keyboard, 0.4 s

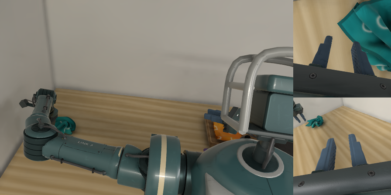R 293 638 845, -82 20 53, 54 0 84, 24. L -361 806 858, -23 97 12, 45 0 89, 36. Base. Camera 1675, 5 57 82, 100 -8 0

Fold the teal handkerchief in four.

L> a18 f28 w7 k2 q8 l2
